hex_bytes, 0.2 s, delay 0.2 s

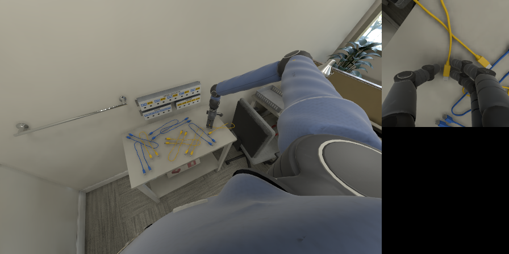R 176 889 744, 0 100 0, -35 0 -94, 22, tips 0 -22 176, 15 22 178, -15 22 178. Base. Head -27 51. Camera 910, 0 78 63, 100 0 0

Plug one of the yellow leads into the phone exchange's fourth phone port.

8007FA76F8017E1800D4C8008487E88007D37F48007DE7F6800800800800800
